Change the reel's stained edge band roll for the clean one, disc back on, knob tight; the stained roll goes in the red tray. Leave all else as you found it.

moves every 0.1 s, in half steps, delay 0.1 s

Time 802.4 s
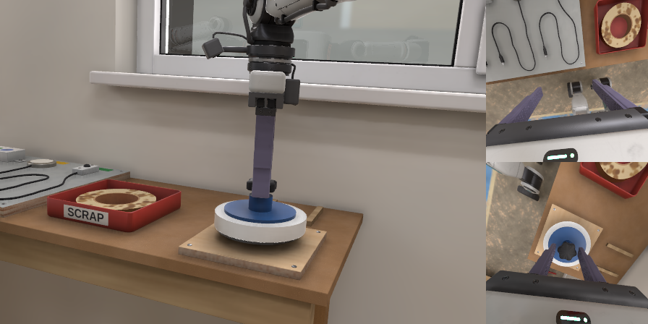C510 R510540415500600500488500599057e530468343 L382519433500600500593500463128e309467441

R500500500500394500500e499496503
R500500500500394500500
R498498501500394500500
R500500500500394500500
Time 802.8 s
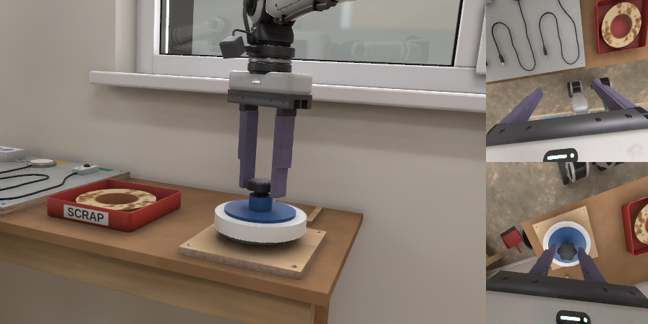C510 R510540415500600500420500560057e530468343 L382519433500600500593500463128e309467441

R500500500500394500500
R500500500500394500500e500496496
R500500500500392500500
R500500500500392500500
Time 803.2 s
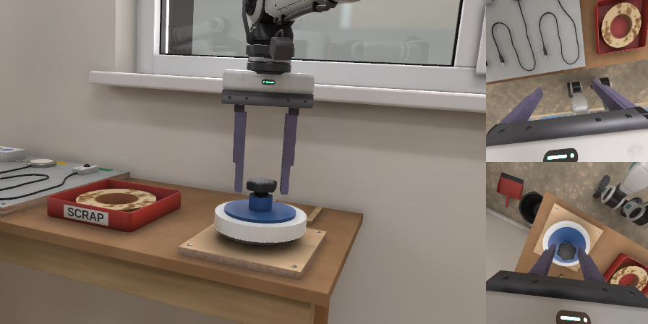C510 R510540415500600500402500483057e530468342 L382519433500600500593500463128e309468441

R500500500500394500500
R500500500500394500500
R500500500500410500500e500498500
R500500500500452500500
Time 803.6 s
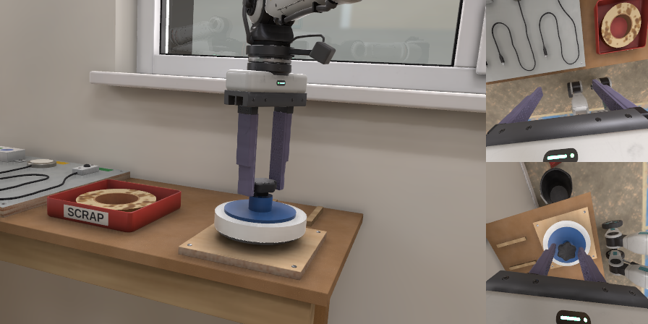C510 R510540415500600500444500417057e530468342 L382519433500600500593500463128e309467441

hold
hold
R500500500498500501500
hold
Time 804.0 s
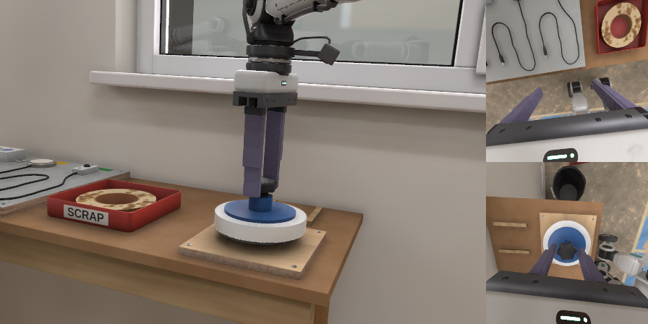C510 R510540415500600500455500411057e530468342 L382519433500600500593500463128e309467441

hold
R500500500500500500460
R500500500500500500460
R500500500500500500460
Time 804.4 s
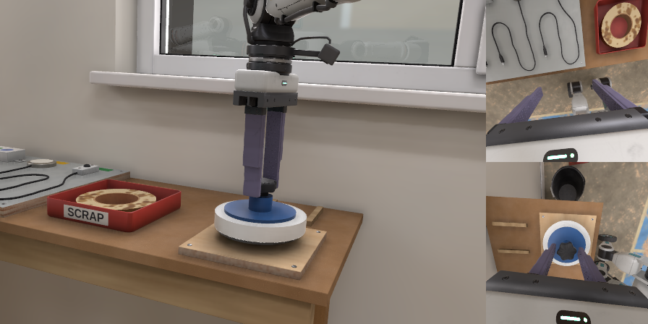C510 R510540415500600500455500411050e530468343 L382519433500600500593500463128e309467441

R500500500500500500460
R500500500500500500490
R500500500500500500490
R500500500500516500490
R500500500500554500500
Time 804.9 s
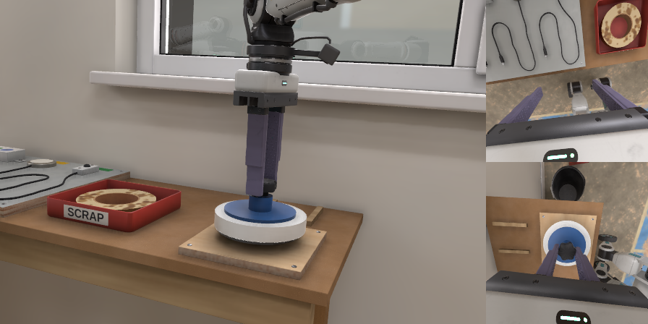C510 R510540415500600500454500411041e530468343 L382519433500600500593500463128e309467441

R500500500500584500500
R500500500500594500500
R500500500500596500500e500496500
R500500500500598500500
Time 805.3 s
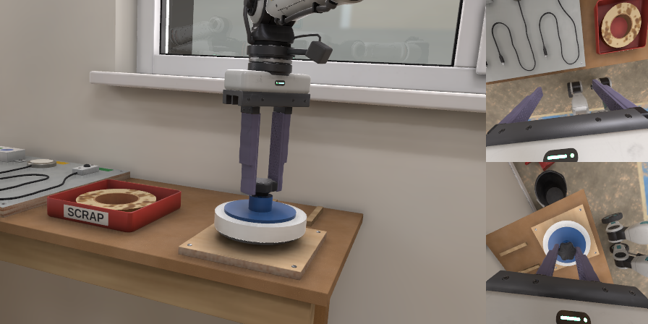C510 R510540415500600500411500455041e530468343 L382519433500600500593500463128e309467441

R500500500500598500500
R500500500500596500500
R500500500500596500500e499494503
R500500500500598500500
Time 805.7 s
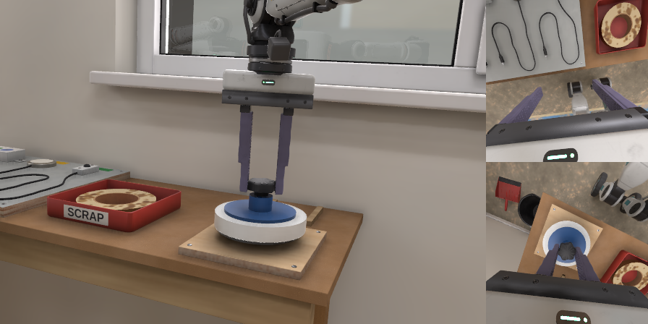C510 R510540415500600500404500527041e530468343 L382519433500600500593500463128e309467441

R500500500500598500500
R500500500500596500500
R500500500500596500500
R500500500500598500500
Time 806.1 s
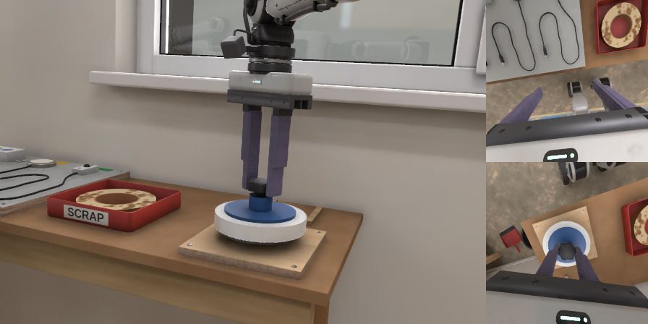C510 R510540415500600500447500585041e530468342 L382519433500600500593500463128e309467441

R500500500500598500500e499494503
R500500500500596500500
R500500500500586500500
R500500500500558500500
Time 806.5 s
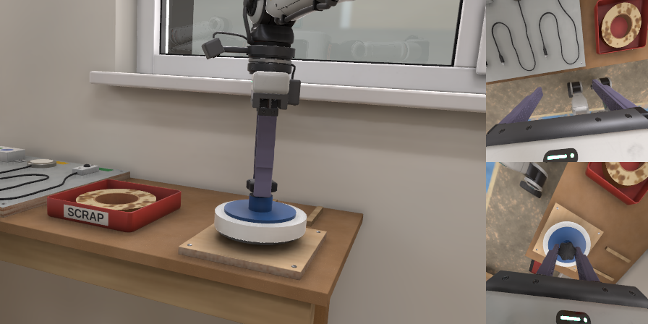C510 R510540415500600500524500597041e530467343 L382519433500600500593500463128e309467441

R500500500500536500500
R500500500500528500500
R500500500500528500500
R500500500500530500500
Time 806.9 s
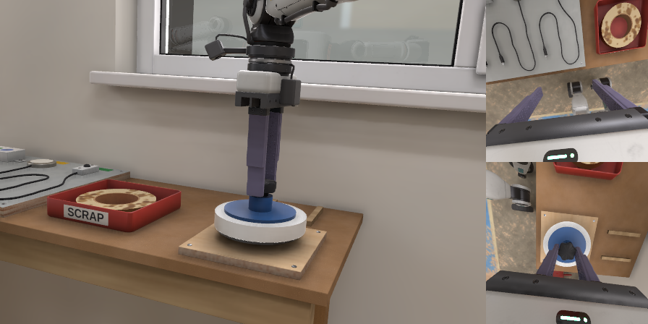C510 R510540415500600500544500590041e530467343 L382519433500600500593500463128e309467441

R500500500500526500500
hold
hold
R500500500500506500534
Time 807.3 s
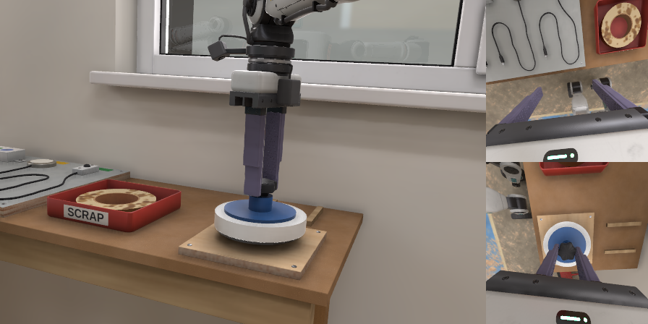C510 R510540415500600500554500584041e530468343 L382519433500600500593500463128e309467441

hold
hold
hold
hold
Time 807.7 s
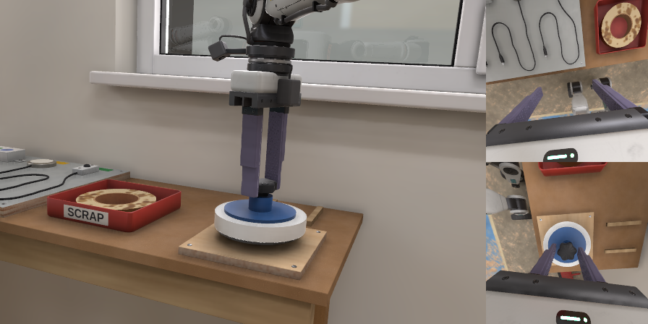C510 R510540415500600500556500583075e530468343 L382519433500600500593500463128e309467441

hold
hold
R500486500
R500468500
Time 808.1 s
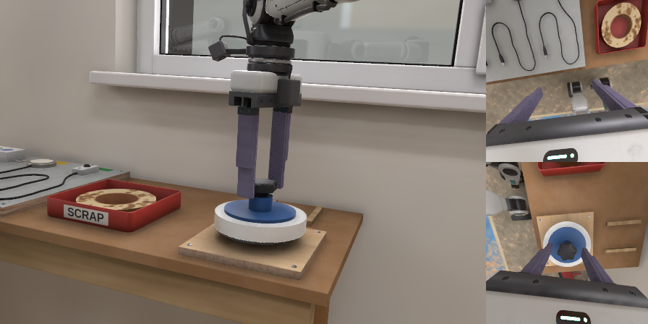C510 R510539415500600500556500583075e530467343 L382519433500600500593500463128e309467441

R499446496
R497430493e499470492
R487434477
R473450459
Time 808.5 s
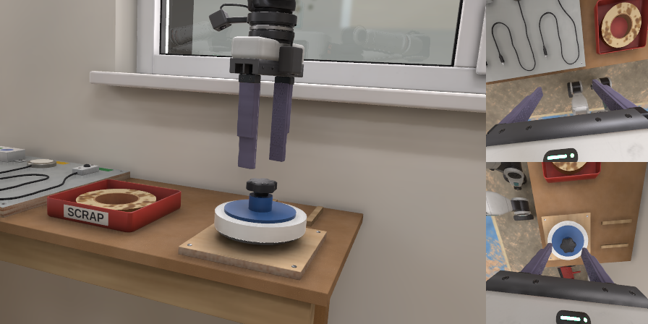C510 R509525413500600500556500583075e530462340 L382519433500600500593500463128e309467441

R462468442
R454484428
R454492426
R456494431
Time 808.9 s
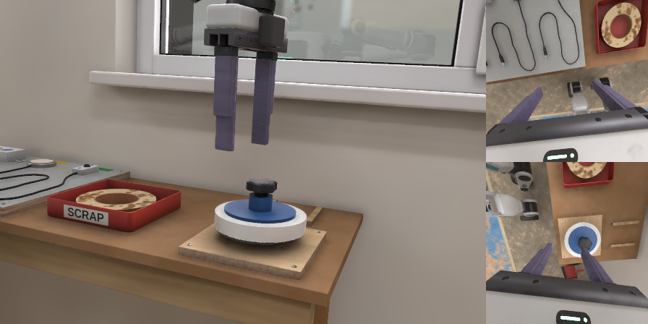C510 R500521398501600501556499583075e531462330 L382519433500600500593500463128e309467441

R467496449
R478498466
R486500482
R495500493
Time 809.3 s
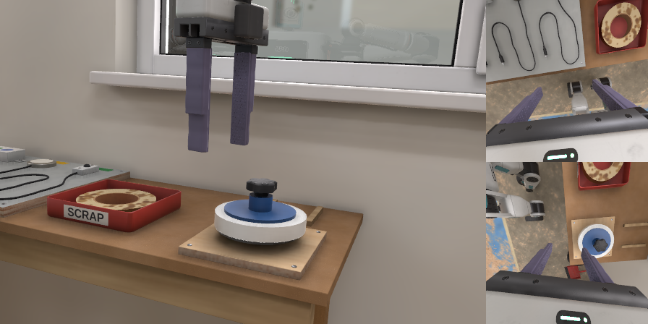C510 R494520389500600500556499583075e531463325 L382519433500600500593500463128e309467441

hold
hold
hold
hold
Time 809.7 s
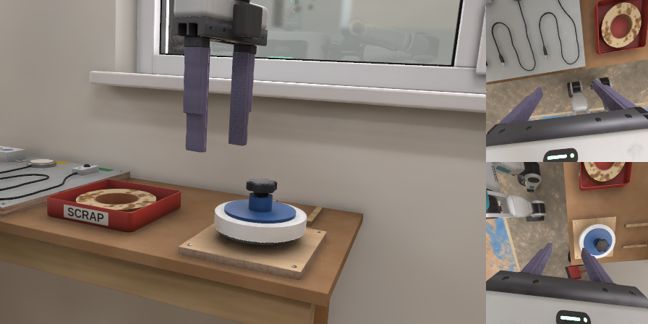C510 R494520389500600500556500583075e531463325 L382519433500600500593500463128e309467441

hold
hold
hold
hold
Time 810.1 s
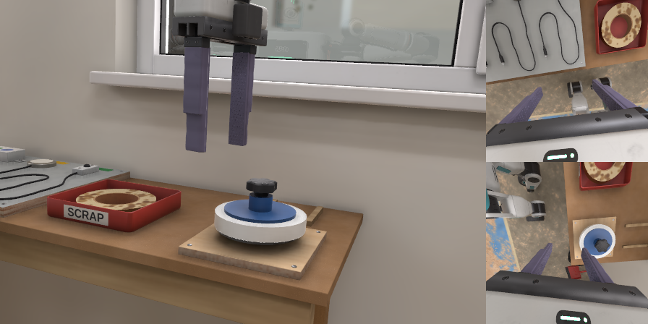C510 R494520389500600500556500583075e531463325 L382519433500600500593500463128e309467441

hold
hold
hold
hold
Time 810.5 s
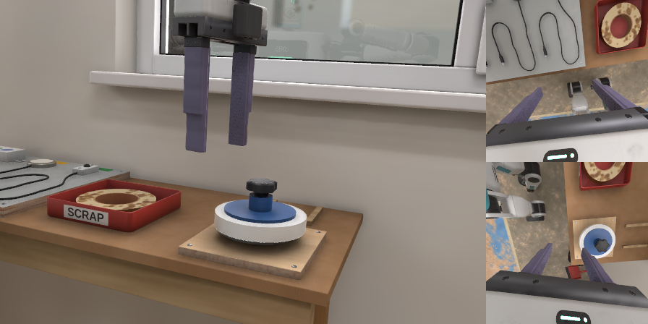C510 R494520389500600500556500583075e531463325 L382519433500600500593500463128e309467441

done
